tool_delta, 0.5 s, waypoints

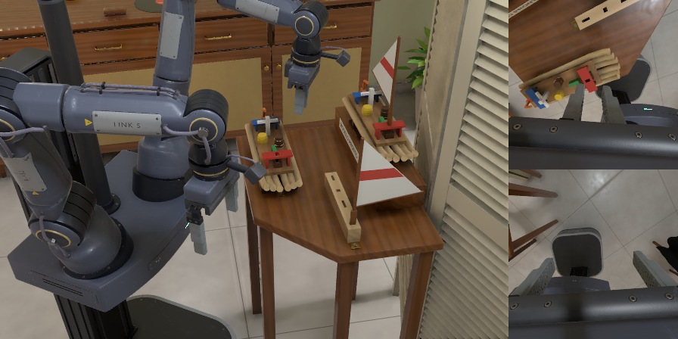R -93 686 769, 0 100 0, -42 0 -91, 110. L 85 720 1232, -8 100 4, -35 1 -94, 24. Base. Camera 990, -2 59 80, 100 4 0

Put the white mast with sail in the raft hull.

R500500500 L650611425497509447497 B500500500
